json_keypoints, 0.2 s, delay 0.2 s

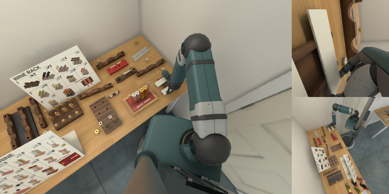R 557 176 19, 54 -29 -79, 50 87 2, 26, tips 15 18 124, 15 74 125, 6 44 72. Base. Head 18 69. Camera -7 190 924, 34 11 -93, 31 -95 0
{"arm": {"points": [491.9, 211.0, 113.5, 545.3, 155.8, 18.5, 568.2, 195.5, 19.4], "thumb": [15.4, 18.1, 124.2], "index": [15.2, 73.9, 125.4], "middle": [6.0, 43.9, 72.4]}, "base": [0.0, 0.0, 0.000], "head": [0.313, 1.201]}

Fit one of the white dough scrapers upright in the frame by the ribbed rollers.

{"arm": {"points": [496.3, 212.7, 145.6, 547.5, 164.3, 47.3, 563.4, 190.3, 47.5], "thumb": [15.3, 23.7, 123.4], "index": [15.3, 69.8, 124.7], "middle": [6.0, 43.9, 68.6]}, "head": [0.310, 1.199]}
